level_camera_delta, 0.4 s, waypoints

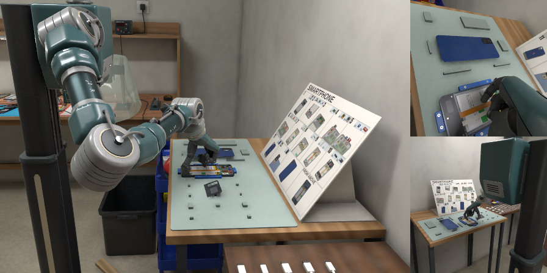R -17 431 923, -17 99 -1, 67 13 73, 38, tips 15 10 114, 15 83 115, 6 44 74, -10 40 66, -22 39 59. Base. Camera 1306, 1 33 94, 100 -2 0

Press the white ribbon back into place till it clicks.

R508500502502423498499t500500500m500500500r500500500l500500500 B500500500
